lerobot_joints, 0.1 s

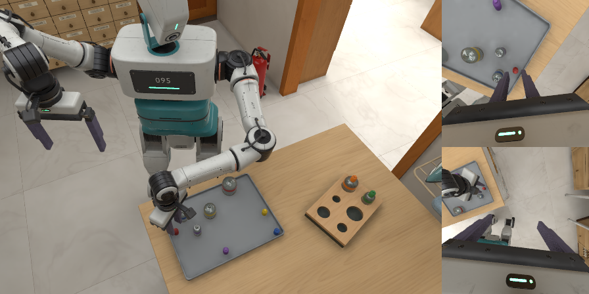R joints 145 28 -118 79 135 -102 44, 439 -179 1230, 0 0 -100, 0 -100 0, 128. L joints 82 16 -83 78 -98 94 -53, 510 52 906, 0 1 -100, 91 -42 -1, 34. Torso joints 362. Base. Camera 918 208 1871, -61 -2 -80, -4 100 1
{"right_j1.pos": 144.9, "right_j2.pos": 27.8, "right_j3.pos": -117.7, "right_j4.pos": 78.9, "right_j5.pos": 135.4, "right_j6.pos": -102.0, "right_j7.pos": 43.9, "right_grip.pos": 100, "left_j1.pos": 82.5, "left_j2.pos": 15.6, "left_j3.pos": -82.8, "left_j4.pos": 78.0, "left_j5.pos": -98.1, "left_j6.pos": 93.9, "left_j7.pos": -53.2, "left_grip.pos": 27, "t1.pos": 362.1, "forward.pos": 0.0, "left.pos": 0.0, "turn_left.pos": 0.0}

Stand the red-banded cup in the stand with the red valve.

{"right_j1.pos": 144.9, "right_j2.pos": 27.8, "right_j3.pos": -117.7, "right_j4.pos": 78.9, "right_j5.pos": 135.4, "right_j6.pos": -102.0, "right_j7.pos": 43.9, "right_grip.pos": 100, "left_j1.pos": 80.3, "left_j2.pos": 15.6, "left_j3.pos": -84.1, "left_j4.pos": 77.7, "left_j5.pos": -99.8, "left_j6.pos": 91.4, "left_j7.pos": -53.5, "left_grip.pos": 27, "t1.pos": 362.2, "forward.pos": -0.1, "left.pos": 0.0, "turn_left.pos": 0.0}
